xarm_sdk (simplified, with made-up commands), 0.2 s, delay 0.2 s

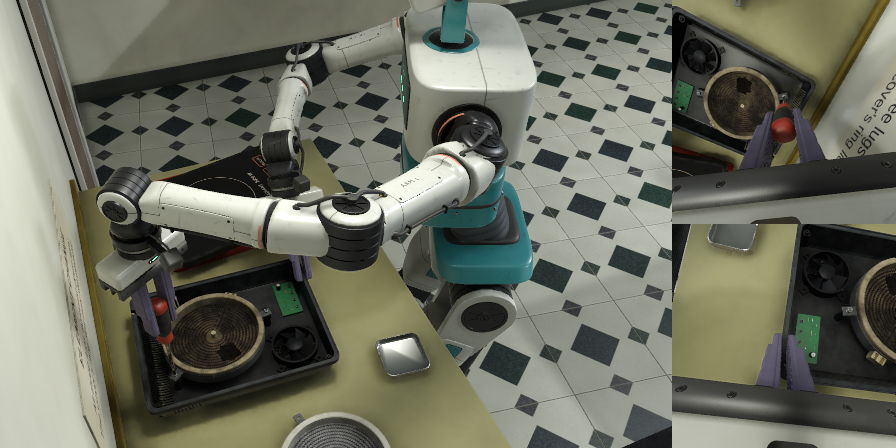R 337 187 56, -18 46 -87, 93 36 0, 8. L 544 433 202, 0 0 -100, 55 83 0, 27. Base. Camera 248 1107 1035, 2 -74 -68, -100 -3 0
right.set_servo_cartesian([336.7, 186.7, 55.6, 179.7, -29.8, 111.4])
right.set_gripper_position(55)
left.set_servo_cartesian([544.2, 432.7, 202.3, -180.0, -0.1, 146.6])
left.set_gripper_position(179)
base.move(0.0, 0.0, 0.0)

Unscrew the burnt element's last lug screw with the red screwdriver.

right.set_servo_cartesian([334.7, 186.3, 55.6, 180.3, -29.6, 111.9])
right.set_gripper_position(36)
left.set_servo_cartesian([544.2, 433.0, 208.3, -180.0, 0.0, 146.7])
left.set_gripper_position(1)
base.move(0.0, 0.1, 0.0)
